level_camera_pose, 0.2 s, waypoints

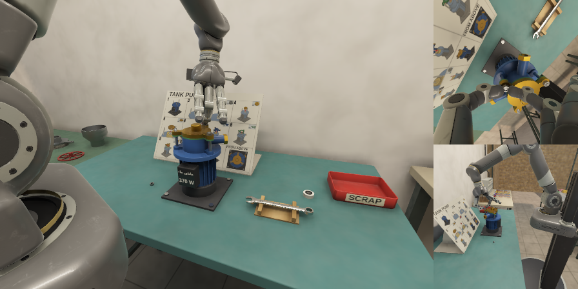R -39 167 623, -9 97 -24, 17 -22 -96, 6, tips 0 -16 159, 30 125 157, 0 14 161, -30 124 157. Camera 371, -1 36 93, 100 2 0
R490542406491597476517478404006t500500500i500500500m500500500r500500500

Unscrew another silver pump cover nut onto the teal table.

R490542406491597476536481409000t500502497i500495504m500493497r500493506
